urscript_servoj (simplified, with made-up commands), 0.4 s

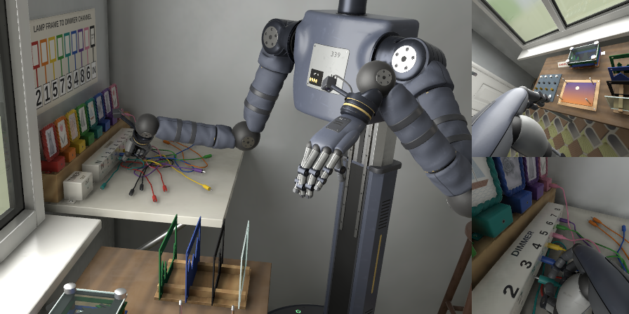R joints 6 14 25 89 -35 -88 115, 406 -595 16, 35 -34 -87, -69 -72 0, 0, tips 18 35 106, 19 56 108, 7 45 63, -11 43 56, -22 41 51. L joints 17 45 2 139 45 -107 33, 422 292 260, 0 0 -100, -100 0 0, 96, tips 15 12 123, 21 -106 124, 4 -106 125, -13 -107 122, -28 -104 102. Torso joints 754. Base. Camera 1149 934 646, -59 -74 -34, -79 61 5
right: servoj([0.1101, 0.2359, 0.4406, 1.5577, -0.6044, -1.5275, 2.0148])
right: rq_move(254)
right: set_thumb([0.018, 0.035, 0.106])
right: set_index([0.019, 0.056, 0.108])
right: set_middle([0.007, 0.045, 0.063])
right: set_ring([-0.011, 0.043, 0.056])
right: set_little([-0.022, 0.041, 0.051])
left: servoj([0.2958, 0.7787, 0.0324, 2.4292, 0.7786, -1.8712, 0.5719])
left: rq_move(0)
left: set_thumb([0.015, 0.012, 0.123])
left: set_index([0.021, -0.106, 0.124])
left: set_middle([0.004, -0.106, 0.125])
left: set_ring([-0.013, -0.107, 0.122])
left: set_little([-0.028, -0.104, 0.102])
set_torso([0.754])
set_base([0.000, 0.000, 0.0000])

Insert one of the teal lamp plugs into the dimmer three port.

right: servoj([0.1414, 0.2396, 0.4421, 1.5217, -0.6200, -1.5391, 2.0333])
right: rq_move(255)
right: set_thumb([0.021, 0.053, 0.096])
right: set_index([0.022, 0.039, 0.097])
right: set_middle([0.007, 0.045, 0.064])
right: set_ring([-0.010, 0.043, 0.056])
right: set_little([-0.021, 0.041, 0.051])
left: servoj([0.3002, 0.7778, 0.0268, 2.4283, 0.7765, -1.8729, 0.5735])
set_base([0.000, 0.000, 0.0006])
